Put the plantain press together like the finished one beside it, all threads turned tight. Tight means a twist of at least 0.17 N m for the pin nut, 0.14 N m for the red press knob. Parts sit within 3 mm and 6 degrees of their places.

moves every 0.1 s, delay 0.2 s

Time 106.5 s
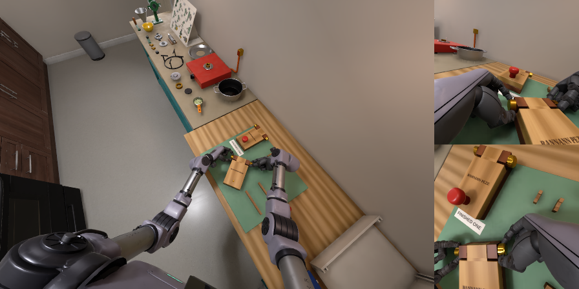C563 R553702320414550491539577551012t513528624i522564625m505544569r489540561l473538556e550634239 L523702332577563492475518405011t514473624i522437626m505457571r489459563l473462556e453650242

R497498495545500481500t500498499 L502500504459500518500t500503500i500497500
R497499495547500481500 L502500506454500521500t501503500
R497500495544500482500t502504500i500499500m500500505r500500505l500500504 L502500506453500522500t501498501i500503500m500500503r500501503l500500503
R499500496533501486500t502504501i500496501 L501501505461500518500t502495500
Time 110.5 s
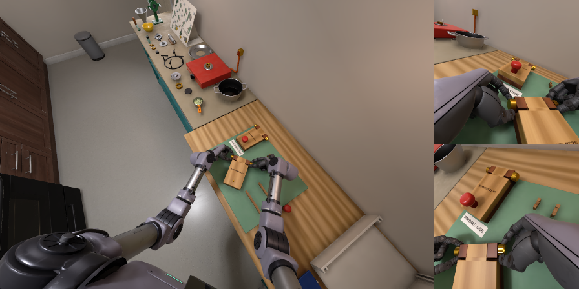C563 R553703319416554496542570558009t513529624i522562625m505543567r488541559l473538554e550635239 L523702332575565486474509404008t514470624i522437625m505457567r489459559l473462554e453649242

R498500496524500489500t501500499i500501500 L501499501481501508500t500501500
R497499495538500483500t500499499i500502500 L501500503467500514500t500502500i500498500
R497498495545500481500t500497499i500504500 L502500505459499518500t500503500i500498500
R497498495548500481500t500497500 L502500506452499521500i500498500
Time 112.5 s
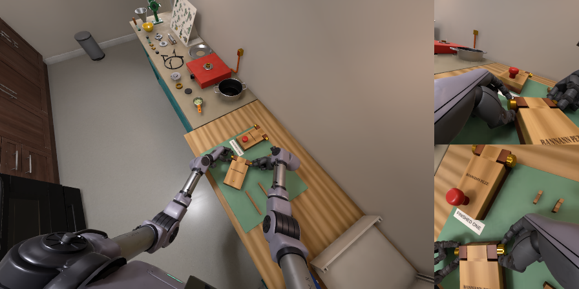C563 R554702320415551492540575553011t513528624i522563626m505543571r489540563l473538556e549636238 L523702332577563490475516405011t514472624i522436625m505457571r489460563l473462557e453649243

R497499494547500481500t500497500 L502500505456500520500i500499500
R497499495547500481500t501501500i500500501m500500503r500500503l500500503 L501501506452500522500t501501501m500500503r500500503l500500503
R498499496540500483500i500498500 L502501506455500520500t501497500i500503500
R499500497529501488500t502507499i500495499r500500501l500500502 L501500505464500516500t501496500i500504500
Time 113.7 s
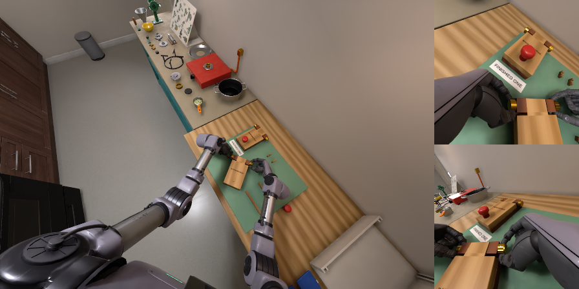C563 R553702319429565526552524582007t513531624i522562625m505543569r489540561l473538555e539646219 L523702333562565456478461411008t515471624i522438625m505457571r489460563l473462557e460646253

R502502503462499515500 L498502495532499486500m500500497r500499497l500500498
R501502500472499511500t505519494m500500497r500501498l500501498 L498502497522499490500
R501500500485499506500 Lt501483495m500500497r500499497l500499498
L499501499504499498500
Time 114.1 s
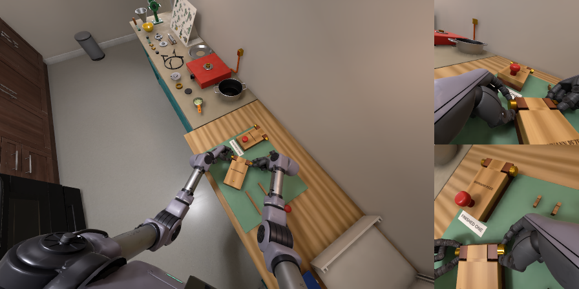C563 R553703319414550492539576552008t513530624i522561624m505543565r488541558l473538553e552632242 L523702332577563490474516405008t515470624i522438625m505456567r488459559l473462554e452650242

Rm500501499r500501499l500501499
R500500499500500499500 Lm500499498r500499499l500499498
hold
hold
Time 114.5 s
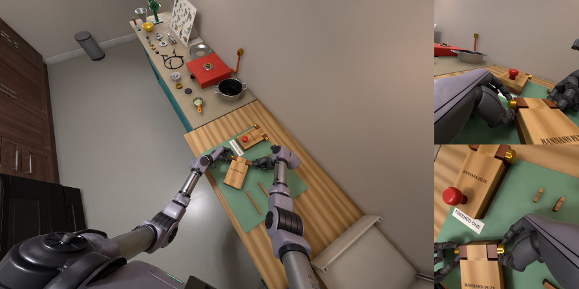C563 R553702319412547487536581546008t514530624i522562625m505544563r488542556l472539552e553629245 L523702332579561494476522406008t515470624i522438625m505456565r488458556l473461553e451650242

R501500500502500499500t502511497i499492497 L500501500499500501500t501490497i499509497
R502500500506500498500t500502500i500498500 L501501501495501502500t500498500i500502500m500500501l500500501
R501499499516500493500t500499500i500501500 L502500501488501505500t500501500i500499500
R500499498528500488500 L502500502480501509500
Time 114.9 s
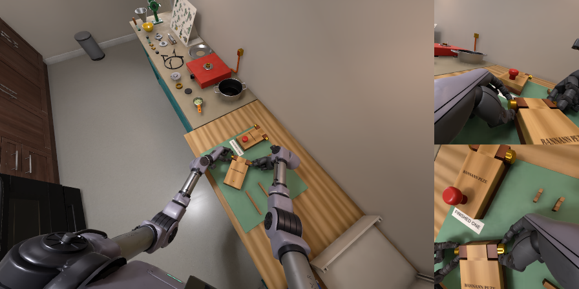C563 R553702319413548488538580547009t514530624i522562625m505544563r488543556l472540551e552631243 L523702332579561493476521405009t515470624i522437625m505455563r488457556l472460551e452650242

R498499495539500484500t500500499i500501500 L502499503468500515500t500501500i500499500
R498498494545500482500i500501500 L502500505459500519500i500499500
R498498495546501481500t500497500i500504500 L503500506454499521500t500503500i500498500
R498500495543501482500t502503500i500499500m500499511r500497510l501498508 L502501506453500521500t501501500i500501500m500501510r500502510l501502508
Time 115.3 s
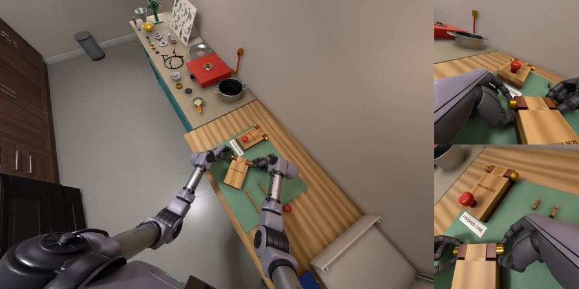C563 R554703319423563511549546574012t513528624i522564625m505544563r488543556l472540551e540645221 L523703332569566470474484405012t514472624i522435625m505456564r488457556l472460552e460647251

R499500497533501486500t502509498i499492498m500499510r500497509l501498507 L501500505461500518500t501498500
R500501498524501491500t503515496i499486496m500500505r500499504l500499503 L501499504470501514500t502491499i499508498m500500507r500502507l500501505
R500500499510501497500t502515496i499486495m500500497r500500497l500500498 L500500501488501507500t502485497i499512496m500499498r500500498l500499498
R501500501495500503500i499487496m500500497r500500497 L500498500509500497500i499512496m500500497r500500497l500500497
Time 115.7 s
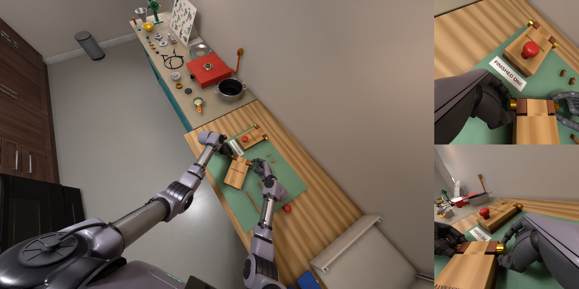C563 R554702319439564546554491584010t514529624i522564625m505543572r489540564l473538558e536649206 L523703333553553434487428432011t515473624i522436625m505457573r489460565l473463559e469633277

R500499502483500508500i499486495m500500497r500500497l500500498 L498500497524500490500t502487496i499512496m500500497r500500497l500500498
R501500503471500513500t502514496m500500497r500501497l500501498 L498499496536500484500t502486496i499514495m500500497r500500497l500500498
R502499505461500517500l500501498 L498498496545500480500i499515495m500500497l500500498
R503500505454500519500m500500497r500501498l500501498 L497498494548500479500m500500497r500499497l500500498
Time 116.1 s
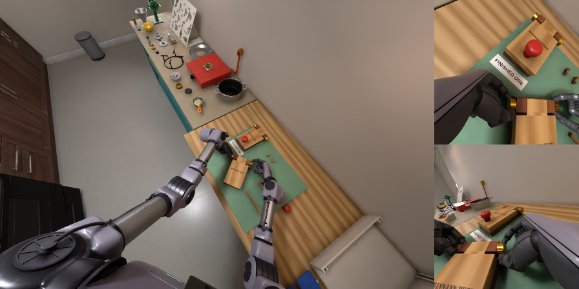C563 R553702319436565541554501584008t514531624i522564625m505543568r489540560l473538555e536648211 L523703333555559441483439423008t515469624i522437625m505456570r489460562l473462556e465641264

R502502505452500519500 L498499495545500480500m500500497r500499497l500499498
R503501504458499516500m500501498r500501498l500501498 L498500497536500484500
R502501503466499514500 L498501497527499487500m500500497r500499498l500499498
R502500501479500509500 L498501499516499492500
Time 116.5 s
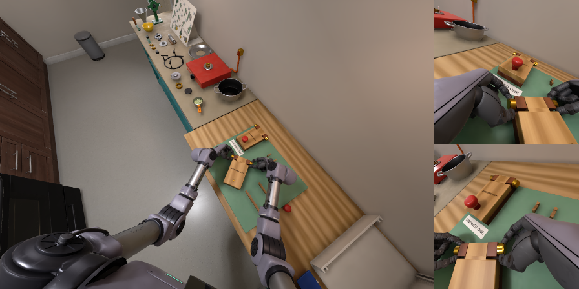C563 R554703319418557502545563563008t513530624i522562625m505543565r488541557l473539552e548638235 L523703332573566481473502404008t515469624i522437625m505456566r488459558l473461554e455649244

R501499500491500503500
Rt505515496m500501499r500501500l500501500 L499500500502500499500m500499499r500499499l500499499
hold
R501500500
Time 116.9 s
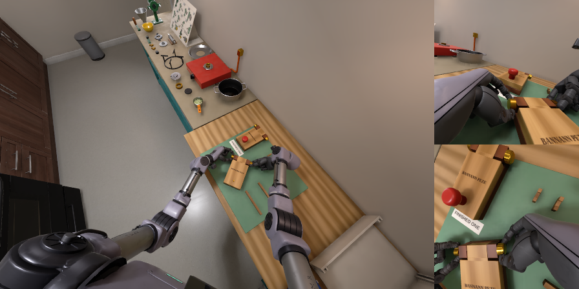C563 R554703319413547488537581545008t513530624i522562625m505544564r488542556l472540551e553630244 L523703332579561494475522406008t515469624i522437625m505456563r488458556l472461552e452650242

Rt503512497i499489497 Lt501488497i499512496
R501500501502500500500t501505499i499495499 L499499501498500501500t500495499i499505499
R501499501505499498500t500499500i500500499 L500499501495500502500t500501500i500499500
R501499500512499495500i500500499 L501499502488500505500
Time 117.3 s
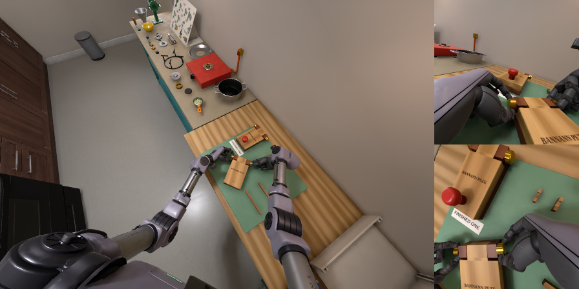C563 R554703319413547488537581546009t514530624i522563625m505545563r488543556l472540551e553630244 L523703332579561494475523406009t515470624i522437625m505455563r488457556l472460551e452650242

R500498499520500491500t500499500i500500499 L501499503480500509500i500499500
R499499497529500488500i500501500 L502499504471500513500t501500500i500499500
R497499496536500485500t500498500i500503501 L502499504463500516500t500502500i500498500
R497499495541500483500t500496500i500504501 L502500505458500518500t500506500i500495500m500501502r500501502l500501502
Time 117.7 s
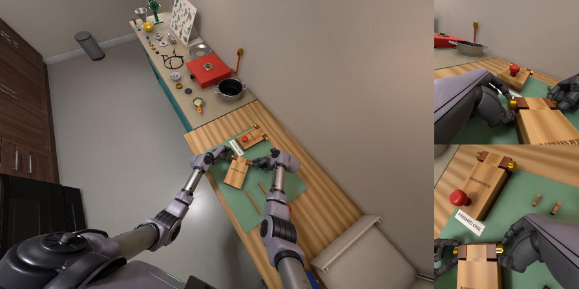C563 R554702320418557498544566561012t513528624i522564624m505545563r488543556l472540551e546640231 L523703333573565481474500403012t514472624i522435625m505455563r488457556l472460551e457648246

R497499495543500483500i500503500 L502501505457500519500t500507500m500501506r500502506l500501504
R498500495540501484500t500496500i500502500m500499504r500498504l500498503 L502501504461500518500r500502508l501502506
R498501496534501487500t501497500i500502500m500498507r500498506l501498505 L501501503466501516500m500500506r500502506l500502505
R499501498522501492500m500498507r500498506l501498505 L500500501478501510500t501501500m500500506r500501504l500501504
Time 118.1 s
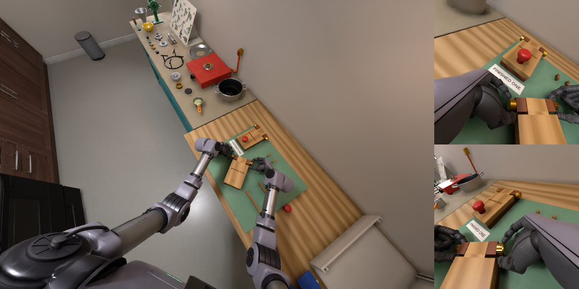C563 R554702319433567533553512584017t513525624i522568625m505545563r488543556l472540551e536648211 L523703333557560444482442420018t514477624i522430625m505456567r488459559l473461554e466639268

Rm500500505r500499504l500499504 Lr500500503
Lt500499500m500500503r500500502
R499501499500500500500t501500500i500501500m500500502r500500502 L500501499l500500501
hold
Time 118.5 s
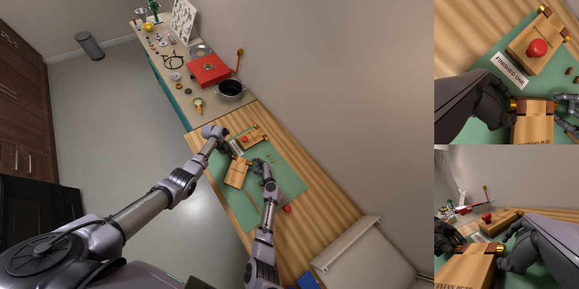C563 R554702319440562550553485583019t514523624i522569625m505543571r489540563l473538557e537650206 L523702333551550430489422438020t515478624i523430625m505456573r489460565l473462559e469631279

Rr500500501
hold
hold
Rt500498501
R499501501
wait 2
R498501500
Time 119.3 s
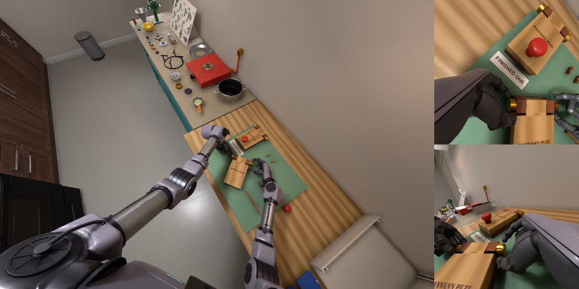C563 R554702319440563550553485583019t515523624i523570625m505543572r489540564l473538558e537650206 L523703333551550430489423437019t515477624i523430625m505456574r489460566l473462560e469631279

hold
Rt500503500i500499500m500500502r500500502l500500502 Lt500498500i500502500
Rt500506500i500495501 Lt500494500i499506500
Rt500510500i499492501 Lt500491500i499509500
Rt500505500i499490500 Lt500497500i499504500
Rt500505500i500495500 Lt501491498i499509497m500500499r500500499l500500499
Rt500504499i499494498 Lt502481494i498518493m500500497r500500497l500500497
